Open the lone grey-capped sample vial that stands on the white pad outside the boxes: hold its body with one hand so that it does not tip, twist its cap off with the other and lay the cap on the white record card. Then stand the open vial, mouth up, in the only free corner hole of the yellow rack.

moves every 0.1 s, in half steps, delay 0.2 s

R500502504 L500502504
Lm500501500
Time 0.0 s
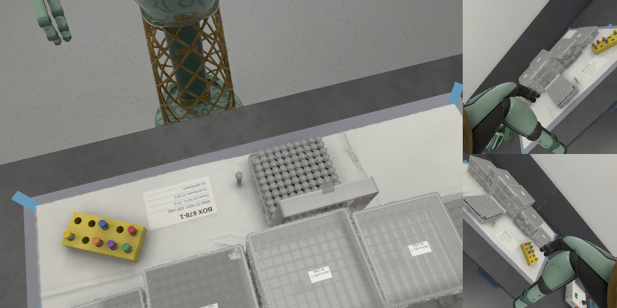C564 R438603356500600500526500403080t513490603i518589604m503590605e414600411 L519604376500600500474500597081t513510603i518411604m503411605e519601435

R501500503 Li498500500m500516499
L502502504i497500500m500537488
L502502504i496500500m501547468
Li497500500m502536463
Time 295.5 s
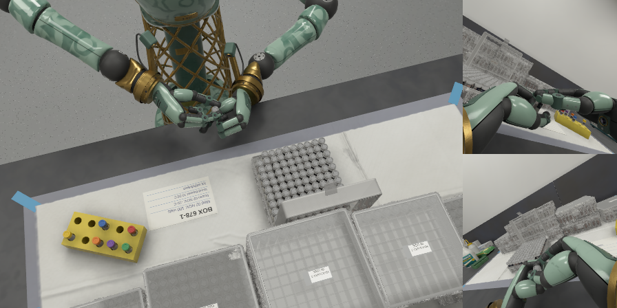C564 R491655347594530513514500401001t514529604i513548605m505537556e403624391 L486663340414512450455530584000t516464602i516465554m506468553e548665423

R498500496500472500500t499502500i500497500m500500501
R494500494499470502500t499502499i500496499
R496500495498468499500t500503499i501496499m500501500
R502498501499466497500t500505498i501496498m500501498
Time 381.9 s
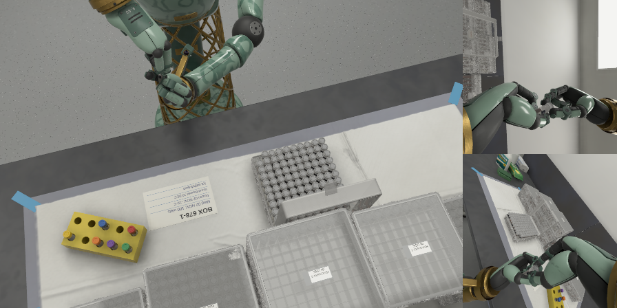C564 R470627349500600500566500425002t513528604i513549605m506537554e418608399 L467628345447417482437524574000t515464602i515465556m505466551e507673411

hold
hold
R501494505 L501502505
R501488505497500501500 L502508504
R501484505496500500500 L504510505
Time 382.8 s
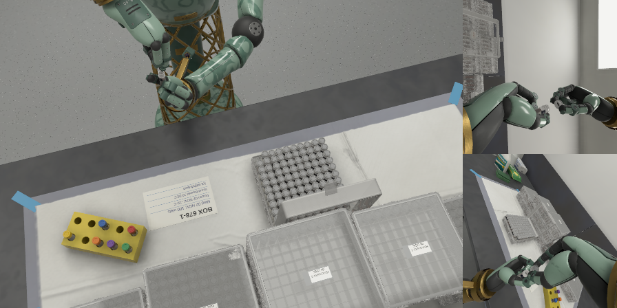C564 R470623349502600497566497425002t513528604i513549605m506537554e418607400 L467631345447417481437524574000t515464602i515465556m505466551e507674412

R489516444482512487500e485524479 L528500515500470500500
R493522445487514490500e503524479 L531500514500468500500
R499528451493514496500e521524477 L533500515498466499500
R504542454498512499500e524526475 L534500518497466501500
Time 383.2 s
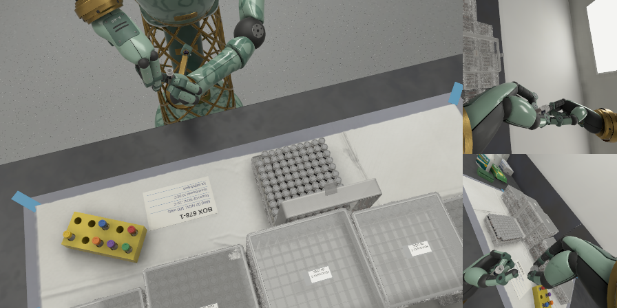C564 R468625339509599487559484421002t513528604i513549605m506537554e415610398 L472631346451417472425523562000t515464602i515465556m505466551e508676413

R505558456500510500500e523530474 L532498517499466502500
R505568461499510502500e518534474 L530498516500468500500
R505572464501510503500 L529500517500468500500
R507572469502510501500 L531500519499468502500
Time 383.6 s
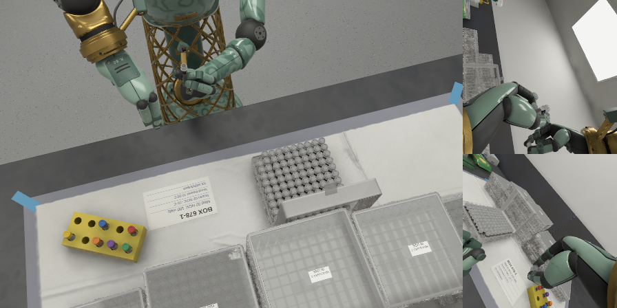C564 R468634327510598484552481416002t513528604i513549605m506537554e419615393 L479631349460417461412524541000t515464602i515465556m505466551e509679414

R507570474502508501500 L531500519499468502500
R507568476503508502500 L526500515500472500500
R508568479505508503500 L521500512498478499500
R508566486507506504500 L513498510497488501500
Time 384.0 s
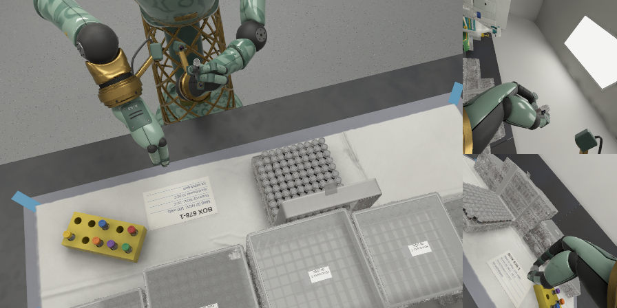C564 R470650319508599485546483413002t513528604i513549605m506537554e422622389 L485631351470417452405524518000t515464602i515465556m505466551e509681415

R504562493509504505500
R502550501509502505500
R500536507507500504500
R499518509
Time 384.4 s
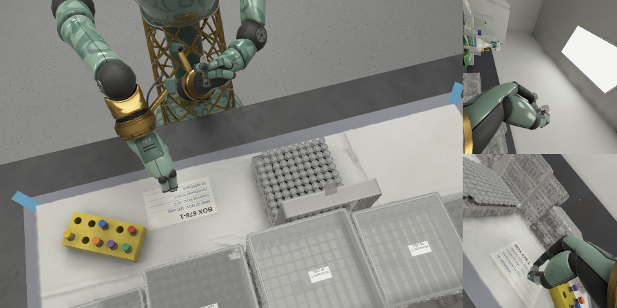C564 R471664314504599491542490410002t513528604i513549605m506537554e429630386 L488631352476417450403524508000t515464602i515465556m505466551e509681415

hold
L502500504
hold
R498500511500500500500
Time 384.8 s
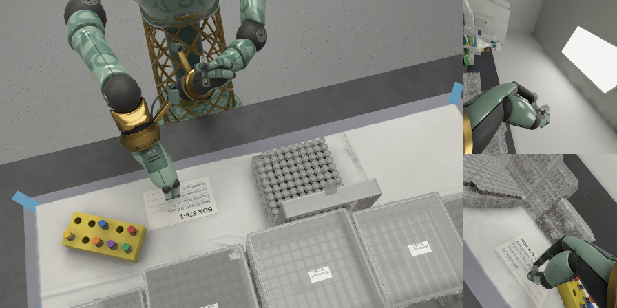C564 R471669314502600494542494410002t513528604i513549605m506537554e433634385 L488631352475417450403524508000t515464602i515465556m505466551e509681415

hold
R499504509
R500508507
R500510507
R500512507
R499512509
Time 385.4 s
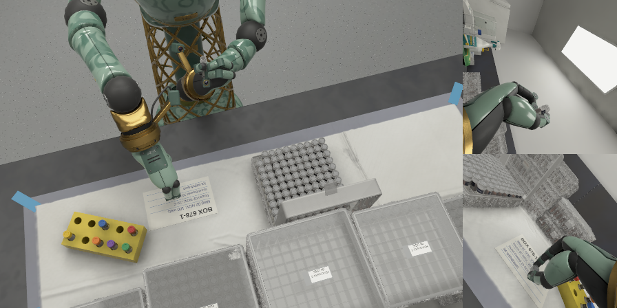C564 R471670313502600494542494410002t513528604i513549605m506537554e433634385 L488631352475417450403524508000t515464602i515465556m505466551e509681415

R499510509
R497508510
R498506511
R499504509
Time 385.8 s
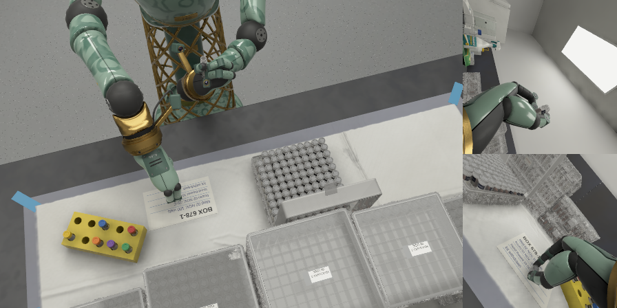C564 R471672313502600494542494410002t513528604i513549605m506537554e433635385 L488631352475417450403524508000t515464602i515465556m505466551e509681415

hold
R499502509
R498504511
hold
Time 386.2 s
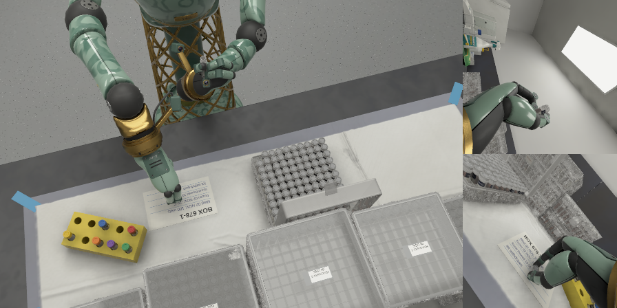C564 R471673313502600494542494410002t513528604i513549605m506537554e432635385 L488631352475417450403524508000t515464602i515465556m505466551e509681415

R499500509t501506499i502490497m500501499
hold
hold
hold
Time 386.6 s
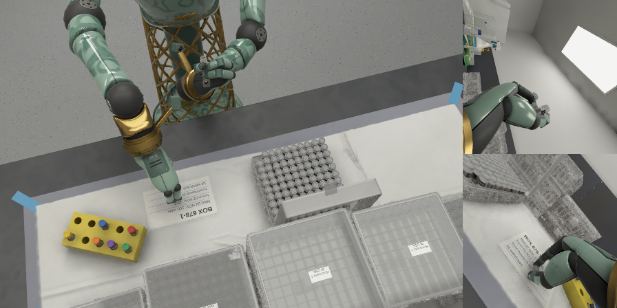C564 R471673313502600494542494410002t513528604i513549605m506538554e432635385 L488631352475417450403524508000t515464602i515465556m505466551e509681415

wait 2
Ri501492497
Rt500504499i500496499
Rt500499500i500501500
Rt500498500i500502500
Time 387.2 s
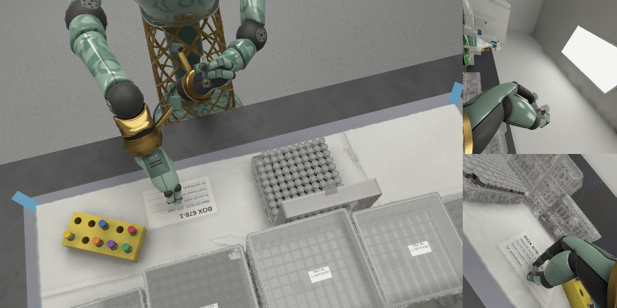C564 R471673313502600494542494410003t513528605i514548605m506538553e432635385 L488631352475417450403524508000t515464602i515465556m505466551e509681415

Rt500497500i500502500
Rt500495500i500503500
Rt500495500i499505500m500499502
Rt500495500m500499503
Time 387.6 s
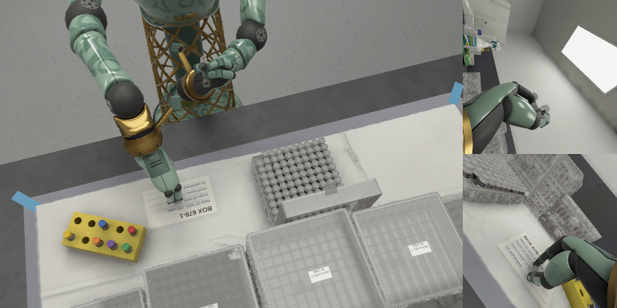C564 R471673313502600494542494410005t512527605i514550606m506538553e432635385 L488631352475417450403524508000t515464602i515465556m505466551e509681415

Rm500500505
Rm500500503
Rm500498504
Rm499498504
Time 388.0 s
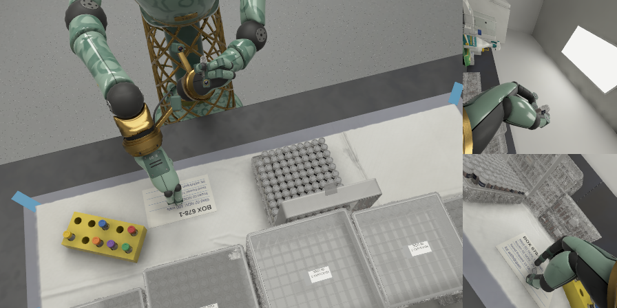C564 R471673313502600494542494410011t512523604i513555606m506537556e432635385 L488631352475417450403524508000t515464602i515465556m505466551e509681415

Rm499500504
hold
R499500509t501499501
R499498509m500500501
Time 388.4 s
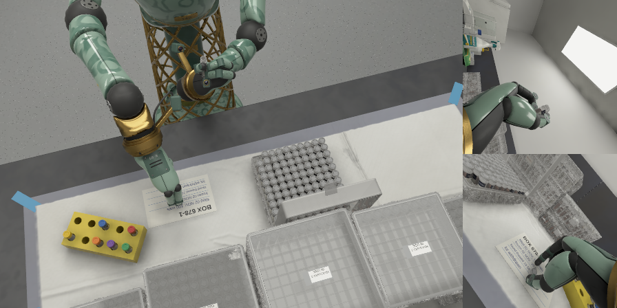C564 R471673313502600494542494410011t512522604i513556606m505536561e432635385 L488631352475417450403524508000t515464602i515465556m505466551e509681415

R499494509
R498488511t500501500
R498484511t500502500
R498474511497500498500
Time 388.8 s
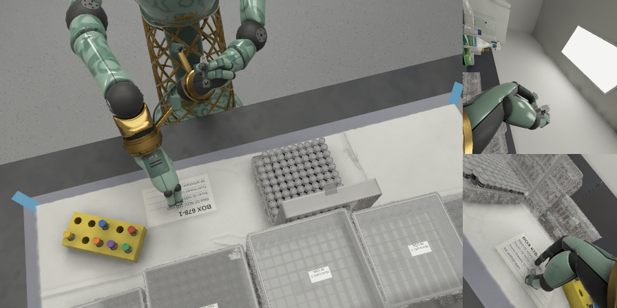C564 R471672313502600494542494410012t513521605i513556606m505536562e433635385 L488632352475417450403524508000t515464602i515465556m505466551e509681415

R498466515493500496500
R495452520490498497500
R496438523489496496500
R498432527489496498500
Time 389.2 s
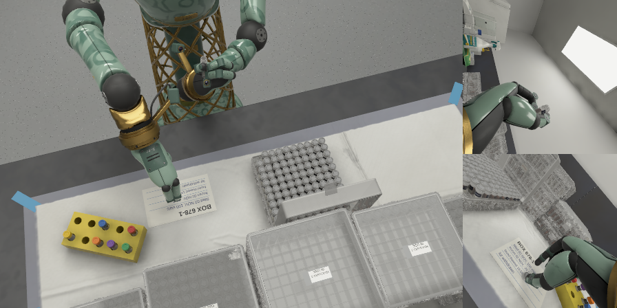C564 R471667314504600492542491410010t513523605i513556606m505536562e430631385 L488632352475417450403524508000t515464602i515465556m505466551e509681415

R502428532489496503500
R508426537489496510500
R514426546490496517500
R520430552488494523500
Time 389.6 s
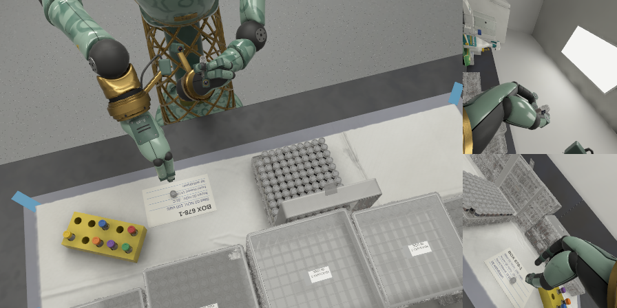C564 R471650318504598483545483412010t513523605i513556606m505536562e425619391 L488631352475417450403524508000t515464602i515465556m505466551e509681415

R524434554489494526500
R524442557492494525500
R525450559493492524500
R530456562495492525500
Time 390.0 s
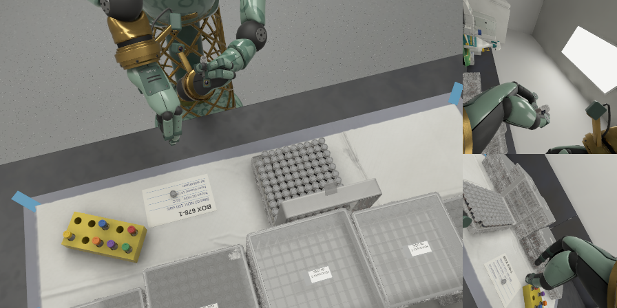C564 R474636327490596475551483415010t513523605i513556606m505536562e429612396 L488631352475417450403524508000t515464602i515465556m505466551e509681415

R536460568496490526500
R538468572496490523500
R537480571497490521500e534496525
R532496568498490520500e523496521
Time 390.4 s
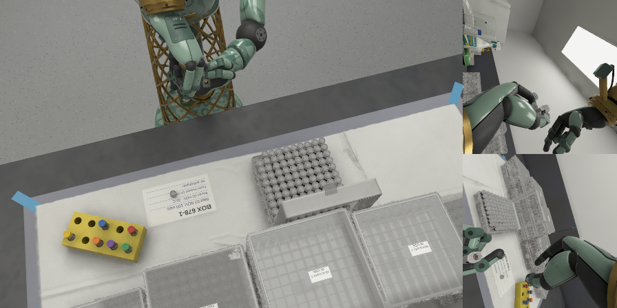C564 R480626340474592469558490419010t513523605i513556606m505536562e437607404 L488631352475417450403524508000t515464602i515465556m505466551e509681415

R529512564497492517500e513492522
R523522556496494514500e508490519
R517526545498494511500
R510520529
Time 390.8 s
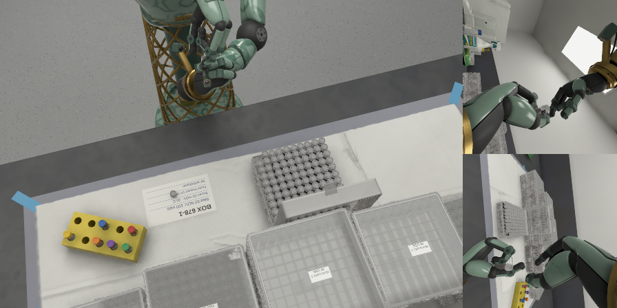C564 R487624354463586464565497424010t513523605i513556606m505536562e442604410 L488631352476417450403524508000t515464602i515465556m505466551e509681415

R503510514501498503500
hold
hold
hold
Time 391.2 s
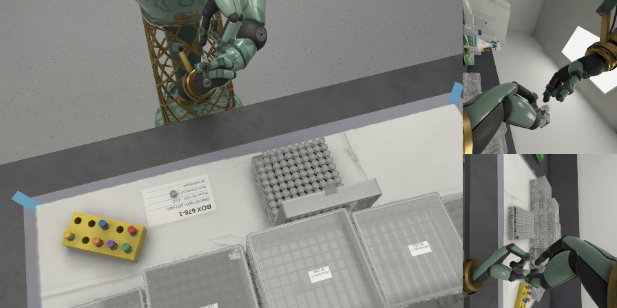C564 R490627361459583462567499426010t513523605i513556606m505536562e442603413 L488631352476417450403524508000t515464602i515465556m505466551e509681415

R498500503
R498502503
R498508499496502502500
R496512495494504506500
R493516496496504507500
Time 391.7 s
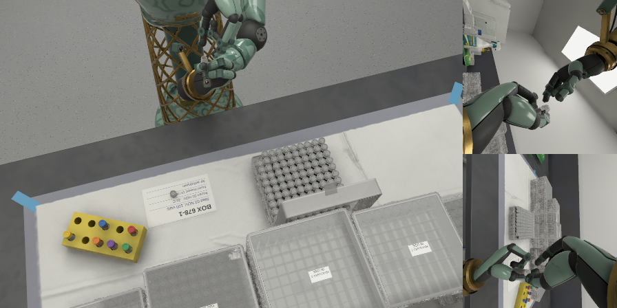C564 R490628361459583462567500426010t513523605i513556606m505536562e441603413 L488631352475417450403524508000t515464602i515465556m505466551e509681415

R491516495497502505500
R493514496
R494510499
R493508500
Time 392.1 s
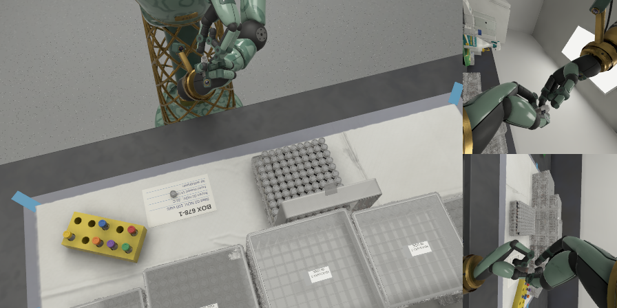C564 R489631359455580461566500425010t513523605i513556606m505536562e442603413 L488631352476417450403524508000t515464602i515465556m505466551e509681415

R495506501
R497502501
hold
hold
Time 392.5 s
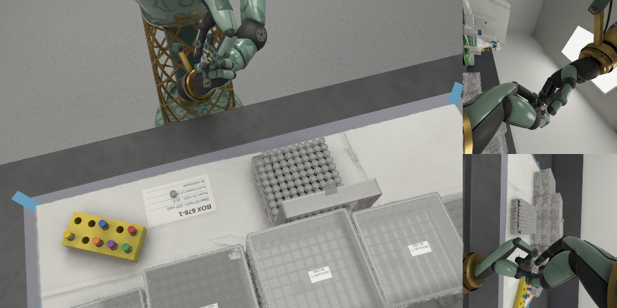C564 R488633358455580461566500425010t513523605i513556606m505536562e441603413 L488631352475417450403524508000t515464602i515465556m505466551e509681415

hold
hold
hold
R496500502
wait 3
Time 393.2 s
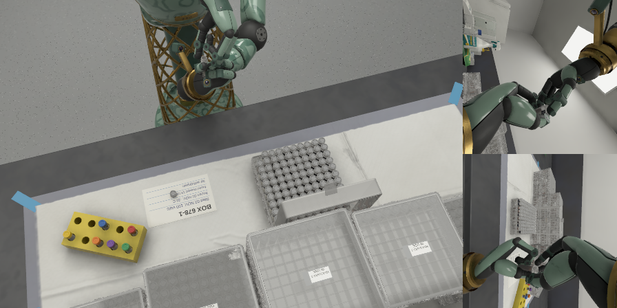C564 R488633358455580461566500425010t513523605i513556606m505536562e440603413 L488631352475417450403524508000t515464602i515465556m505466551e509681415

R501500503t499506500i500494500
R502502504
Rt500503499i500497499
Rt501510497i502491497m500500499
Rt500503499i500498500m500501500
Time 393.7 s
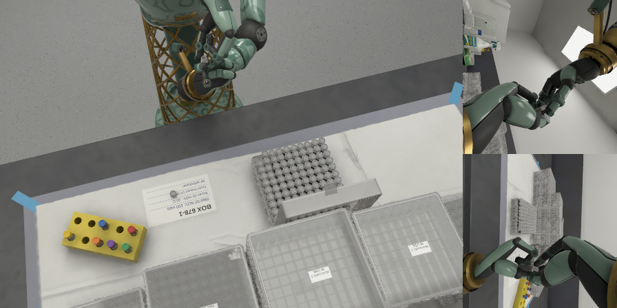C564 R488633358454580461566500425003t512527605i513551606m505536562e441603413 L488631352476417450403524508000t515464602i515465556m505466551e509681415

hold
Rt501508498i501495498
Rt502517494i503485493m500500497
Rt502518493i503485493
Rt502516494i502487495
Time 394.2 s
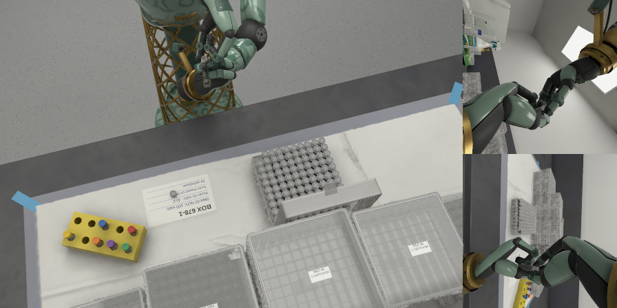C564 R488633358454580461566500425001t513529604i514548605m505537562e441603413 L488631352475417450403524508000t515464602i515465556m505466551e509681415

Rt502515495i501488496m500500497
Rt502514495i501488495
Rt502513495i501489495m500500497
Rt502510497i501492497
Rm500500498
Rt502516494i502487495m500500498
R498500503t502517494i502486494m500500498
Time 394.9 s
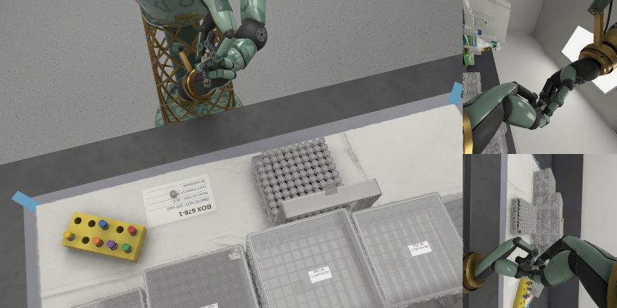C564 R488633358455580461566500425000t513530604i514547605m505537556e441603413 L488631352475417450403524508000t515464602i515465556m505466551e509681415

Rt502518493i502485493m500500498
Rm500501498
Rt502512496i502490496
Rt502508498i501495498
hold
Ri501494498
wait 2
Rt502507498
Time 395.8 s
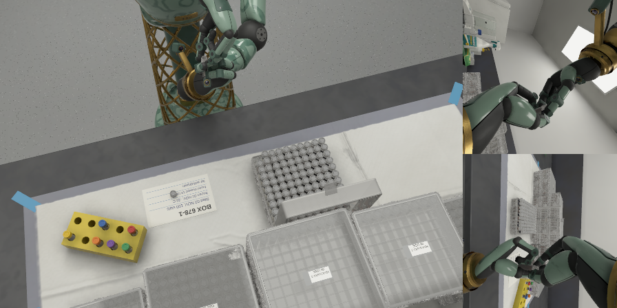C564 R488633358455580461566500425000t513530605i514548605m505537553e440603413 L488631352475417450403524508000t515464602i515465556m505466551e509681415

Ri501494498m500499501
hold
Rt501506498i500495499
Rm500500501
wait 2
Rt500503499i500498499
Rt500501500i500501500
Rt500499500i500502500
Rt501497500i500503500m500500499
Rt500497500
hold
Rt500499500m500499502
Ri499501500m500498504
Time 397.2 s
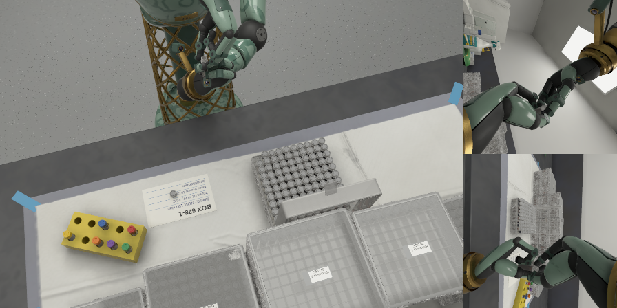C564 R488633358455580461566500425005t513526605i513551605m505538554e440603413 L488631352475417450403524508000t515464602i515465556m505466551e509681415

Rm500499506
Rm500500505
hold
Rm500501503
Rm500500502
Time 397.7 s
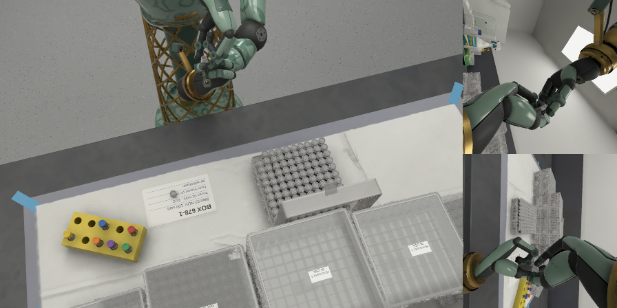C564 R488633358455580461566500425005t513526605i513553605m505536559e440603413 L488631352475417450403524508000t515464602i515465556m505466551e509681415

Rt500502500i500499500m500500502
Rt501510497i502491497m499500500
Rt500504500i500497500m500500501
Rt501508498i501494498m500501500
Rt502519493i503484493m500500498
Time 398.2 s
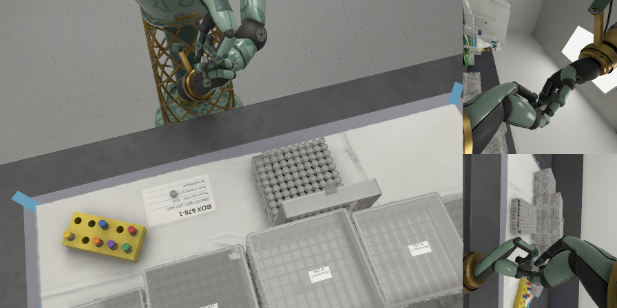C564 R488633358455580461566500425002t513528604i513550605m505536562e440603413 L488631352476417450403524508000t515464602i515465556m505466551e509681415

Rt504529485i506474485
Ri505474485m500500497
Rt504529485i504474485m500500497
hold
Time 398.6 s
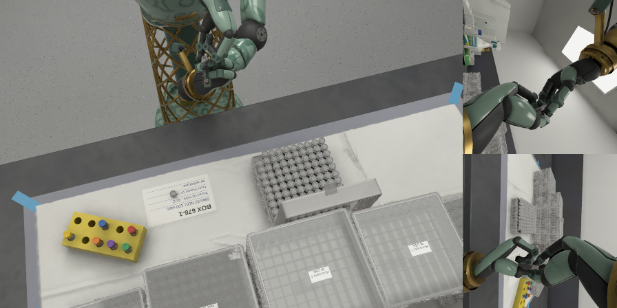C564 R487633358454580461566500424000t513531604i515547604m505537560e440603413 L488631352476417450403524508000t515464602i515465556m505466551e509681415

Rt504528485i505475486m500500497
Rt505526486i505477487
Rt504524488i504479489m500500497
Rt504523489i504480490
Rt504522490i504481491m500500498
Rm500501498
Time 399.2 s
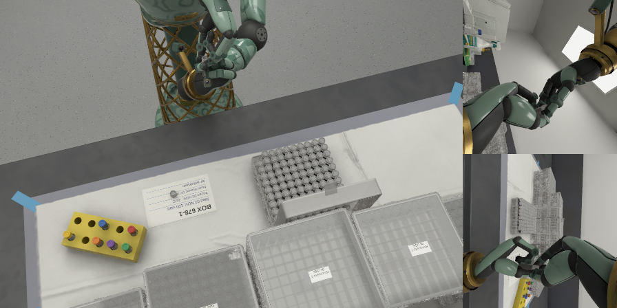C564 R487633358455580461566500425000t512532604i514547604m505537554e440603413 L488631352475417450403524508000t515464602i515465556m505466551e509681415

Rt502511496i502490496m500500499
Rt499500500i500499500m500500501
Rt500499500i500501500
Rt500499500i500502500
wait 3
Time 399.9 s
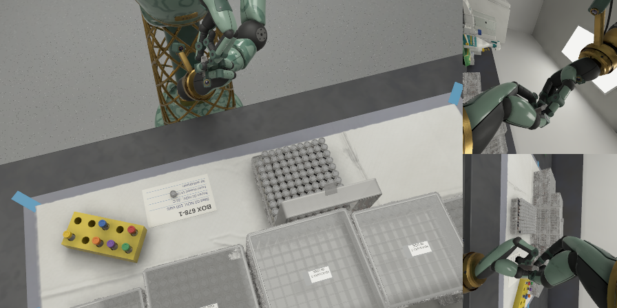C564 R488633358455580461566500425002t512529604i514549604m505537555e440603413 L488631352475417450403524508000t515464602i515465556m505466551e509681415

R500498504t501500499
R501498505
Rt501501499
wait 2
Rt500497501i499499501m500499508
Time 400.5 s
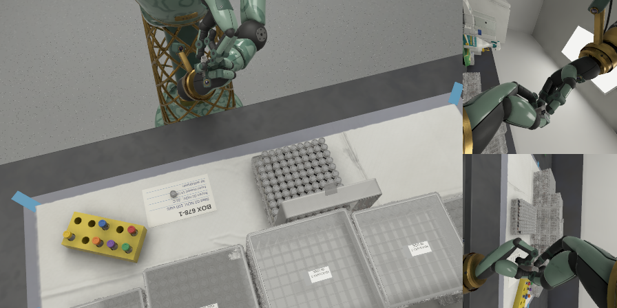C564 R488632358454580461566500425002t512528603i514550604m505537555e441603413 L488631352475417450403524508000t515464602i515465556m505466551e509681415

hold
Rt500499500i499501500m500500506
Rt502514496i502489495m500501500
Rt503526490i504478489m500500497
Rt504531485i506472484
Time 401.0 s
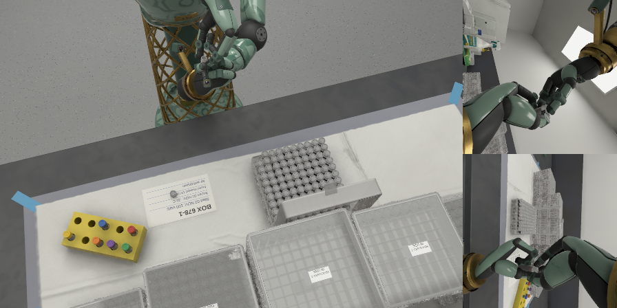C564 R488632358455580461566500425003t512527604i513550605m505536562e441603413 L488631352475417450403524508000t515464602i515465556m505466551e509681415

Rm500500497
Ri505474485m500500497
hold
Rt504527486i505476487m500500497
Rt503525487i504478488
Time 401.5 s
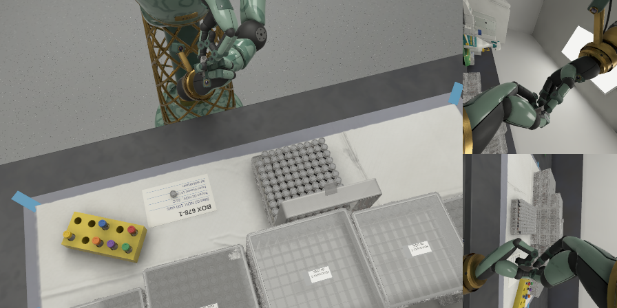C564 R488632358455580461566500425000t513531604i514546604m505536557e441603413 L488631352476417450403524508000t515464602i515465556m505466551e509681415

Rt503523489i504479489m500500497
Rt503521490i504481490
Rt502520491i503482491m500501498
Rt502519492i503483492
Rt501510497i502491497
Rt500501500i501500500m500499501
Rt500499500i500501500m500499501
Rt500498500i499502500
Rt500499499
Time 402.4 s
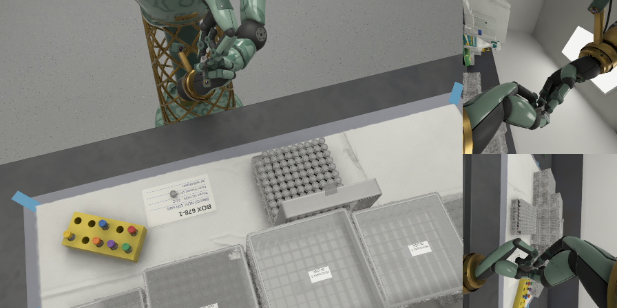C564 R488632358455580461566500425001t513529604i514549605m505537554e441603413 L488631352476417450403524508000t515464602i515465556m505466551e509681415

hold
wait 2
R496500502500486500500
R495500504503472499500
R495500504503468499500
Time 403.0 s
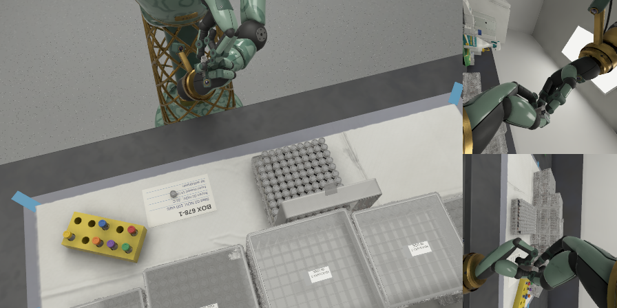C564 R488632358455580460567500425002t513528603i513550605m505537554e441603413 L488631352476417450403524508000t515464602i515465556m505466551e509681415

R493500503503470499500
R496500502501482498500
R501500503500494500500
Ri500500499
